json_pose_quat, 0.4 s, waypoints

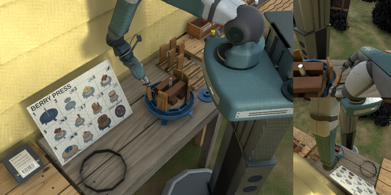R 312 -273 213, -44 -19 -88, -21 97 -11, 27, tips 15 16 124, 15 74 125, 7 44 70. Base. Camera 401 710 1153, -6 -68 -73, -100 9 -1
{"arm": {"position": [0.312, -0.273, 0.213], "rotation": [0.235, 0.091, -0.965, 0.078], "gripper": 0.027, "thumb": [0.015, 0.016, 0.124], "index": [0.015, 0.074, 0.125], "middle": [0.007, 0.044, 0.070]}, "base": [0.000, 0.000, 0.000]}

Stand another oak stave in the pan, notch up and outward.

{"arm": {"position": [0.305, -0.257, 0.211], "rotation": [0.228, 0.155, -0.961, 0.038], "gripper": 0.023, "thumb": [0.015, 0.020, 0.124], "index": [0.015, 0.070, 0.125], "middle": [0.007, 0.044, 0.069]}}
